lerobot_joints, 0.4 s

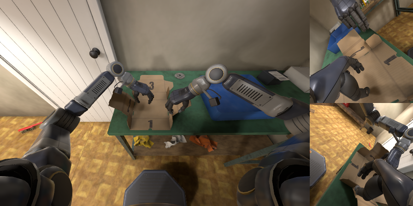R joints 52 86 -81 103 112 -71 -42, 411 -105 134, 0 0 -100, 0 100 0, 25, tips 15 27 124, 23 68 125, 6 68 125, -10 40 66, -21 39 59. L joints 30 68 -65 75 91 -83 -51, 517 66 83, 0 -1 -100, 0 100 -1, 49, tips 15 -15 124, 24 -79 125, 6 -79 125, -10 -40 66, -22 -39 59. Torso joints 496. Base. Head 0 50. Camera 111 0 553, 64 0 -77, 0 -100 0
{"right_j1.pos": 52.1, "right_j2.pos": 85.8, "right_j3.pos": -81.2, "right_j4.pos": 102.7, "right_j5.pos": 111.8, "right_j6.pos": -71.0, "right_j7.pos": -42.0, "right_grip.pos": 27, "right_thumb_x.pos": 14.8, "right_thumb_y.pos": 27.3, "right_thumb_z.pos": 123.6, "right_index_x.pos": 23.4, "right_index_y.pos": 67.8, "right_index_z.pos": 125.4, "right_middle_x.pos": 6.2, "right_middle_y.pos": 67.8, "right_middle_z.pos": 125.0, "right_ring_x.pos": -9.8, "right_ring_y.pos": 40.0, "right_ring_z.pos": 65.6, "right_little_x.pos": -21.4, "right_little_y.pos": 39.4, "right_little_z.pos": 59.3, "left_j1.pos": 30.2, "left_j2.pos": 67.9, "left_j3.pos": -65.0, "left_j4.pos": 75.2, "left_j5.pos": 91.2, "left_j6.pos": -82.9, "left_j7.pos": -51.5, "left_grip.pos": 51, "left_thumb_x.pos": 15.2, "left_thumb_y.pos": -15.0, "left_thumb_z.pos": 124.0, "left_index_x.pos": 23.5, "left_index_y.pos": -78.7, "left_index_z.pos": 125.3, "left_middle_x.pos": 6.3, "left_middle_y.pos": -79.1, "left_middle_z.pos": 125.2, "left_ring_x.pos": -10.0, "left_ring_y.pos": -40.1, "left_ring_z.pos": 65.8, "left_little_x.pos": -21.7, "left_little_y.pos": -38.6, "left_little_z.pos": 59.4, "t1.pos": 496.1, "forward.pos": 0.0, "left.pos": 0.0, "turn_left.pos": 0.0, "pan.pos": 0.0, "tilt.pos": 49.9}

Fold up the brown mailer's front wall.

{"right_j1.pos": 52.8, "right_j2.pos": 82.3, "right_j3.pos": -85.1, "right_j4.pos": 106.6, "right_j5.pos": 107.0, "right_j6.pos": -67.4, "right_j7.pos": -40.4, "right_grip.pos": 30, "right_thumb_x.pos": 14.7, "right_thumb_y.pos": 25.1, "right_thumb_z.pos": 124.0, "right_index_x.pos": 23.4, "right_index_y.pos": 68.8, "right_index_z.pos": 125.6, "right_middle_x.pos": 6.2, "right_middle_y.pos": 68.9, "right_middle_z.pos": 125.3, "right_ring_x.pos": -9.9, "right_ring_y.pos": 40.0, "right_ring_z.pos": 66.0, "right_little_x.pos": -21.3, "right_little_y.pos": 39.5, "right_little_z.pos": 59.7, "left_j1.pos": 29.1, "left_j2.pos": 63.2, "left_j3.pos": -67.0, "left_j4.pos": 73.7, "left_j5.pos": 87.7, "left_j6.pos": -79.2, "left_j7.pos": -53.9, "left_grip.pos": 51, "left_thumb_x.pos": 15.3, "left_thumb_y.pos": -14.4, "left_thumb_z.pos": 124.0, "left_index_x.pos": 23.6, "left_index_y.pos": -79.0, "left_index_z.pos": 125.3, "left_middle_x.pos": 6.3, "left_middle_y.pos": -79.1, "left_middle_z.pos": 125.8, "left_ring_x.pos": -10.0, "left_ring_y.pos": -40.0, "left_ring_z.pos": 65.8, "left_little_x.pos": -21.5, "left_little_y.pos": -38.6, "left_little_z.pos": 59.4, "t1.pos": 496.4, "forward.pos": 0.0, "left.pos": 0.0, "turn_left.pos": 0.0, "pan.pos": 0.0, "tilt.pos": 49.9}
